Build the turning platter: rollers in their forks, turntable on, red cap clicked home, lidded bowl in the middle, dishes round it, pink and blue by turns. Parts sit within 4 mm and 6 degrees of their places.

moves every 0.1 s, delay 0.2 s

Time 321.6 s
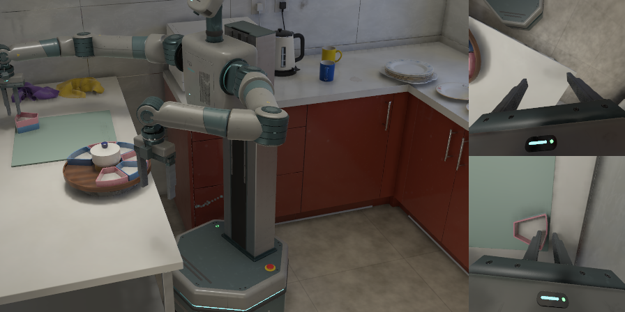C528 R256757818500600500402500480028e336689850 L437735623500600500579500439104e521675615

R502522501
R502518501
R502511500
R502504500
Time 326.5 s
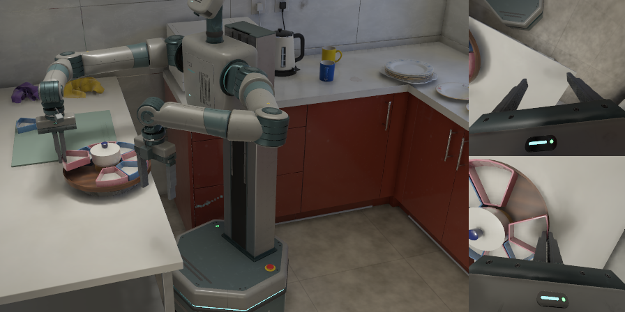C528 R342750698500600500405500468004e336689783 L437735623500600500579500439104e522675615

hold
hold
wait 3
R500503502
R499508502
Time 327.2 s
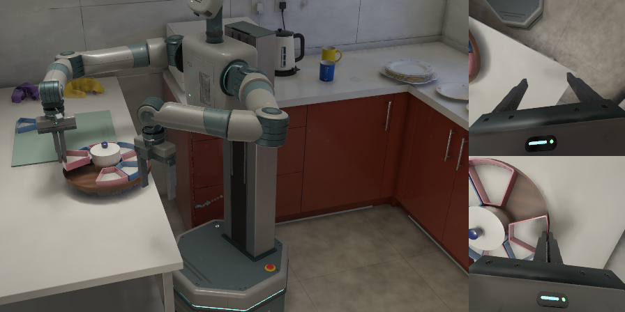C528 R342750699500600500405500468004e336689783 L437735623500600500579500439104e522675615

R500513503
R501514503499500500500
R503515503
R503514502
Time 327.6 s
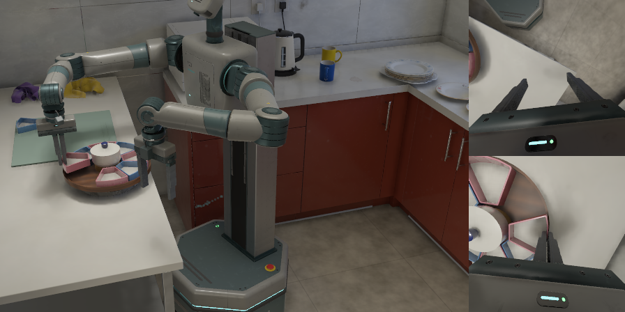C528 R341752699500600500405500468004e336690784 L437735623500600500579500439104e522675615

R502512502
R501509502
R501506501
R501502501
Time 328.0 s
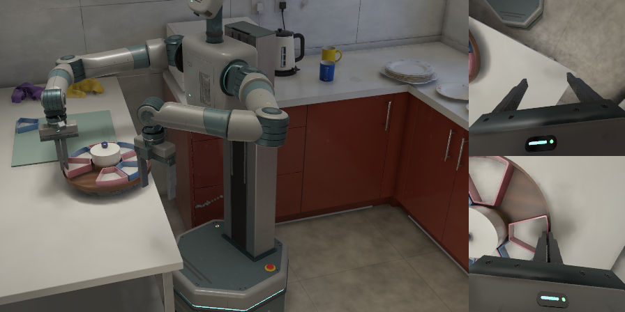C528 R342758699500600500405500468004e336693785 L437735623500600500579500439104e521675615

hold
hold
R500499502500500501513
hold
hold
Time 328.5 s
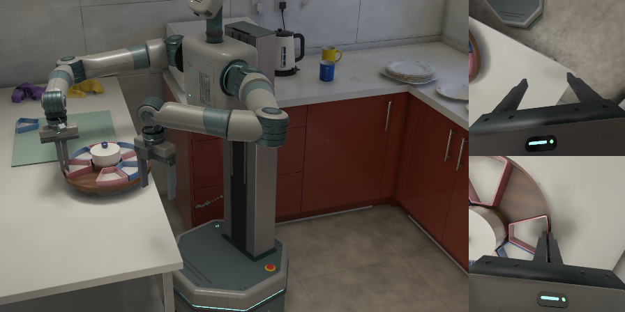C528 R342759699500600500405500468004e336694785 L437735623500600500579500439104e522675615

hold
R500492502
R499478502
R492470512
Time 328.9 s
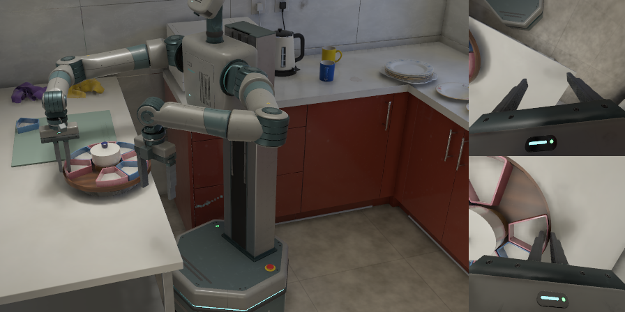C528 R342759699499600500405499468017e336694785 L437735623500600500579500439104e522675615

R481472530
R469481546500501499511
R462490556500502499500
R459496559
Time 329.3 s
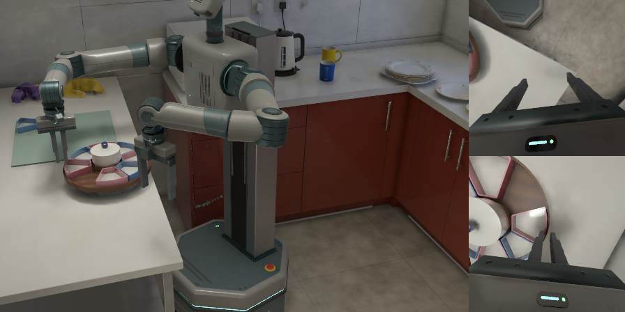C528 R340752703499600500405499468017e335690788 L437735623500600500579500439104e521675615

R459499559500502500500e494498555
R460500559e495496552 Le498502499
R460500559500502500500
R460501559501502500500
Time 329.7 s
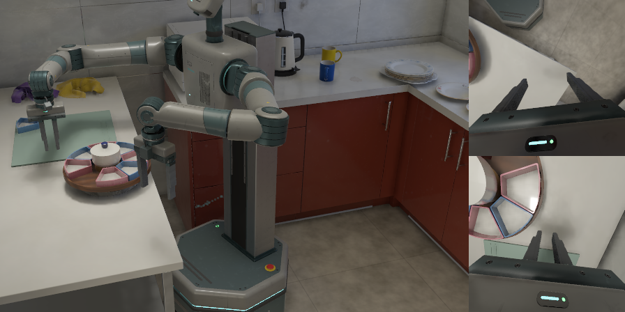C528 R324749724500600499405500470028e331689807 L437735623500600500579500439104e522675615

R459500559501502500500
R459500559500502500500
R459501559500502500500
R459502559500502500500
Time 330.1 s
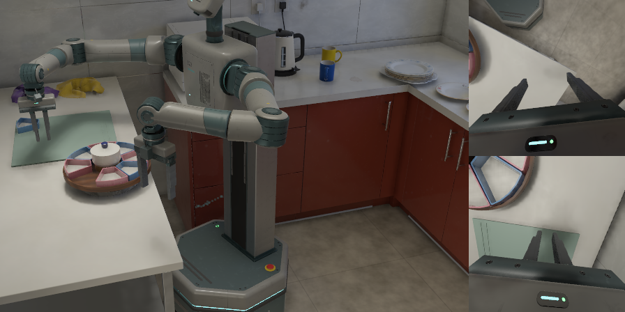C528 R312750742500600500404500472028e331688825 L437735623500600500579500439104e521675615

R460504558500502500500
R460506558
R460507558501502501500
R460507559501502501500
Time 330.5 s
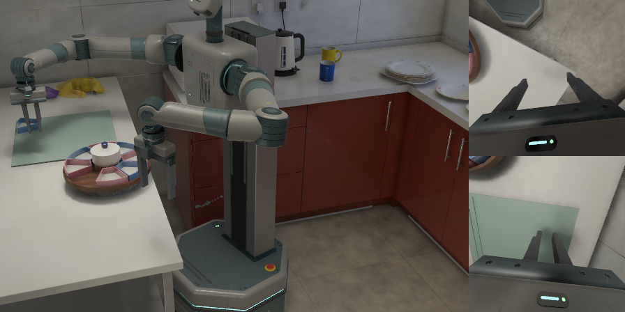C528 R297751762501600499404500474028e333689839 L437735623500600500579500439104e521675615

R460508558501502501500
R460508558500502500500
R460508558500502500500e505499513
R460508558500502501500
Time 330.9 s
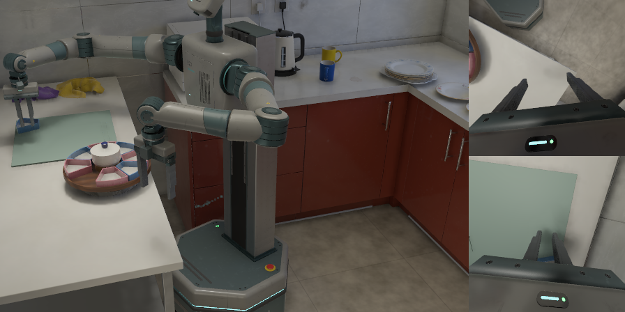C528 R281754784500600500403500476028e336689849 L437735623500600500579500439104e521675615

R460508558501502501500
R462509556501502501500
R463511553501502501500
R470514544
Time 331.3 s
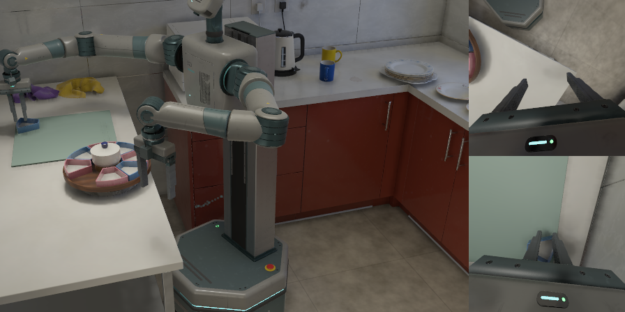C528 R267757804501600500402501478028e337689853 L437735623500600500579500439104e521676615

R479517530
R489514517
R496508507
hold
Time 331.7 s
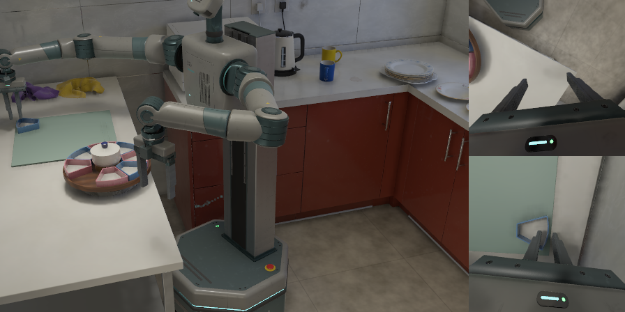C528 R258762817501600500402501480028e336691851 L437735623500600500579500439104e521676615

R501500500
R501499500500501500500
hold
hold
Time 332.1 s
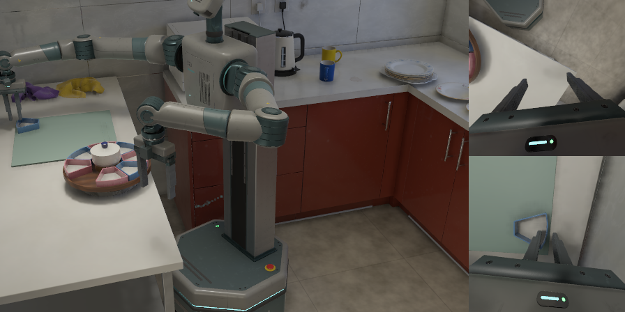C528 R256764819500600500402500480028e336692850 L437735623500600500579500439104e521676615

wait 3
R503498499
R503498498
hold
hold
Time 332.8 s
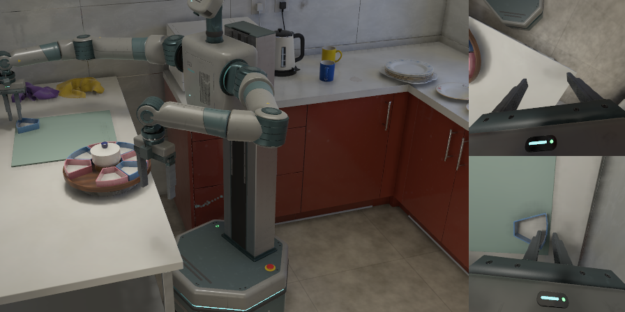C528 R256764819500600500402500481028e336692850 L437735623500600500579500439104e521676615

hold
R502508500500499500500
R502517500500498501500
R502522500
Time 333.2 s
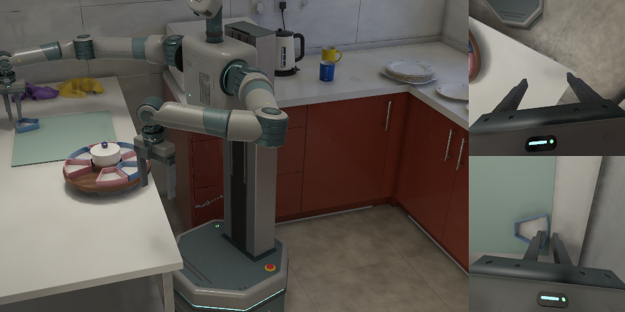C528 R257764819500600500402500481028e336692850 L437735623500600500579500439104e521676615

R501519500
R501511500
hold
hold
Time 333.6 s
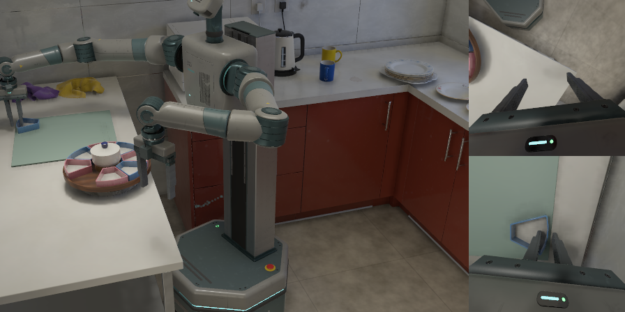C528 R257771819500600500402500479028e336695850 L437735623500600500579500439104e521676615

R502499500500500500472
hold
hold
hold
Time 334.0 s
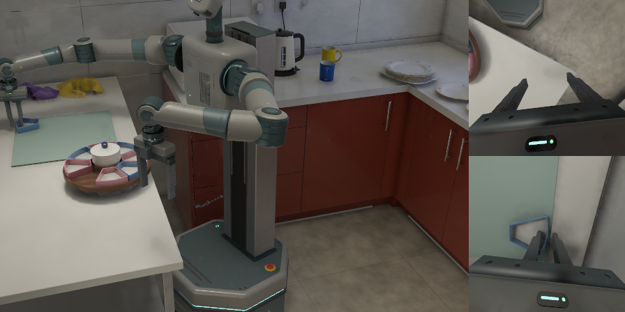C528 R257772818500600500402500479014e336695850 L437735623500600500579500439104e521676615

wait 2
R505488495
R510478488500498500500
R520471474500495500500
R530472461499493500500
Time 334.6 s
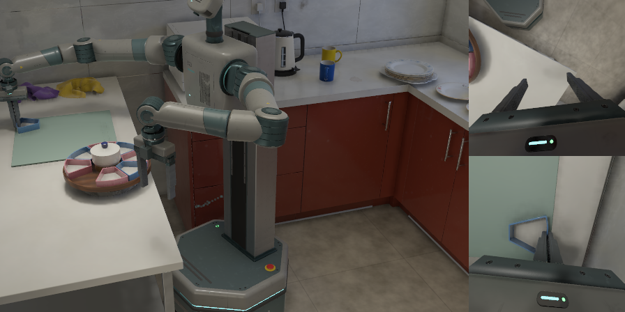C528 R257771818500600500402500479004e336695850 L437735623500600500579500439104e521676615

R538477451499491499500
R541481447500490499500
R541482446500490499500
R541482446500490499500e495493487
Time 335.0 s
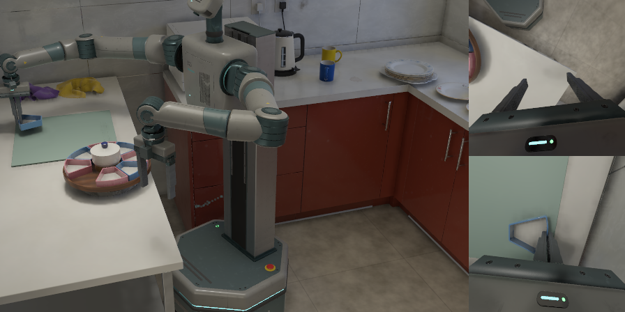C528 R265763807499600500404499472004e337692854 L437735623500600500579500439104e521676615

R541482446499490499500
R542483445499490499500
R542484445500490499500
R541483446500490499500
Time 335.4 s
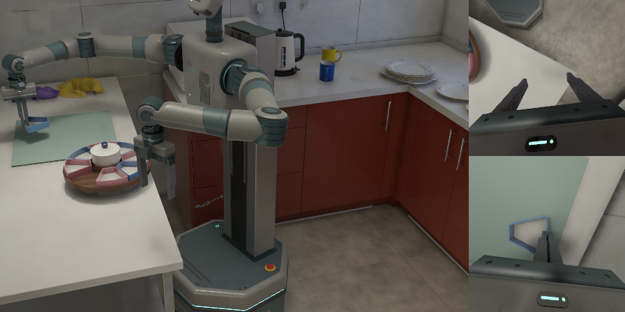C528 R279757788499600500408500461004e337690852 L437735623500600500579500439104e521675615

R541483446500490499500
R541483447500490500500
R541484447500490500500e492494465
R540483447500490500500e492493460
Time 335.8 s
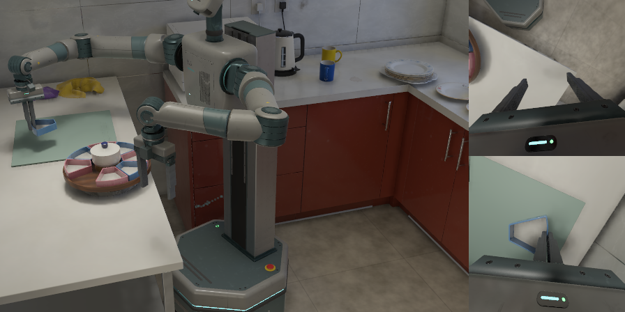C528 R293752769500600500413500450004e334689844 L437735623500600500579500439104e521675615

R540483447500490499500e493494457
R541483447500490499500e494494454
R541483446499490499500e495492453
R541483447499490500500
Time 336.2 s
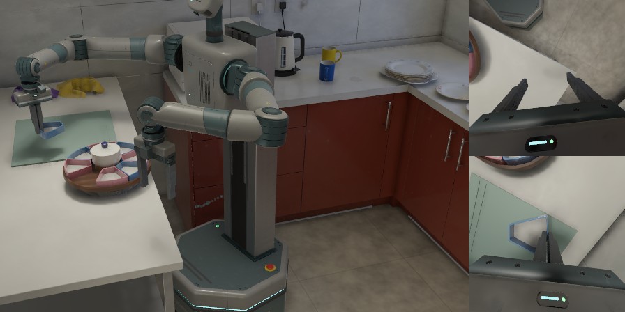C528 R305747753499600500419500441004e332687832 L437735623500600500579500439104e521675615

R540484447500491500500
R540484447500491500500
R540484447500490499500
R540483447500490499500
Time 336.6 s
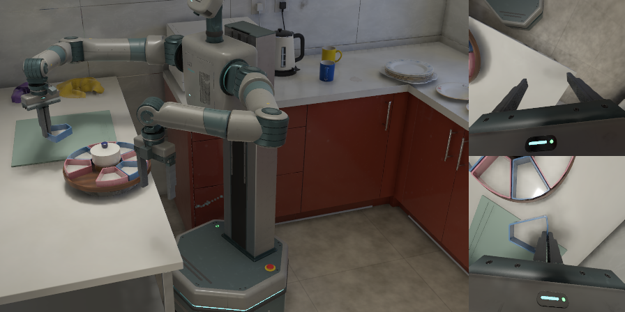C528 R319742734500600500427500432004e331684816 L437735623500600500579500439104e521676615

R540483447500490500500
R541483448499490500500
R541483448499490500500
R541484448499490500500
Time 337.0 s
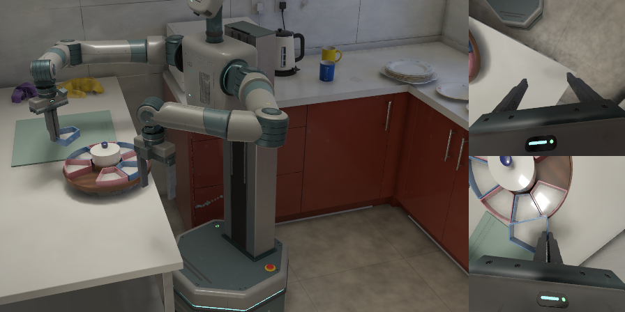C528 R334736713500600501436501423004e332681797 L437735623500600500579500439104e521675615

R540487447500490500500
R540492447500490500500
R539504449500490500500
R536519454499491500500
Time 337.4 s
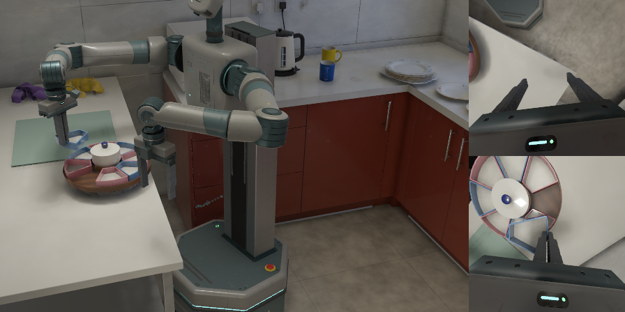C528 R348731695500600500446500416004e338678778 L437735623500600500579500439104e521675615

R526535468499493500500
R515544482
R506542494
R502532499
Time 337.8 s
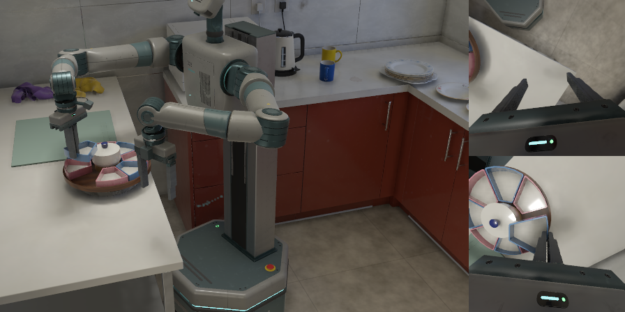C528 R360736678500600501455501411004e346680762 L437735623500600500579500439104e521675615

R501518501
hold
hold
R500499502
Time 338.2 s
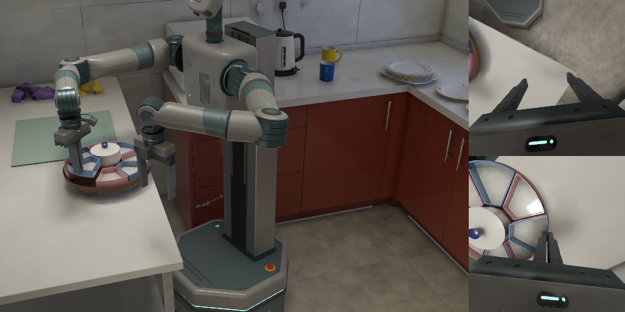C528 R361749676500600500456500410004e347687760 L437735623500600500579500439104e521675615

hold
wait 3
R499499503
hold
hold
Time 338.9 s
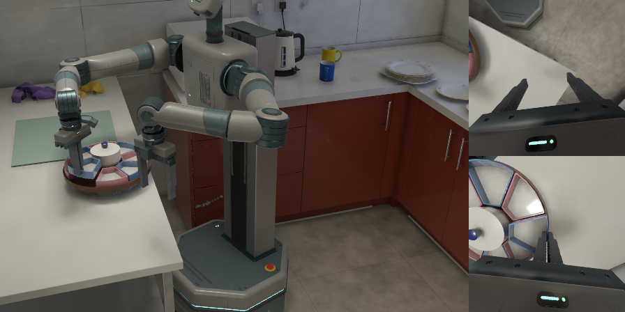C528 R361749676500600500456500410004e347687760 L437735623500600500579500439104e521675615

hold
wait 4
R501503502
R501508502500499500500
R501513503
